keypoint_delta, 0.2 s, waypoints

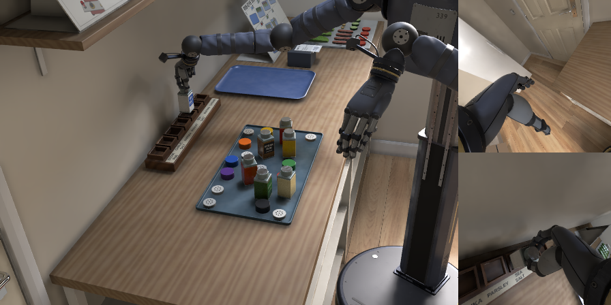R -223 858 1786, 0 100 -1, -39 1 92, 28, tips 15 26 124, 24 69 125, 6 69 125, -10 43 56, -22 42 51. L 241 617 981, 0 100 0, 72 0 70, 96, tips 15 12 123, 21 -106 124, 4 -106 125, -13 -107 122, -28 -104 102. Base. Camera 1882, -4 54 84, 100 7 0

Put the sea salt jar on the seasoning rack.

R501507501493499514504499487t501515496i499491498m501493497r500500500l500500500 L501500499 B500500500
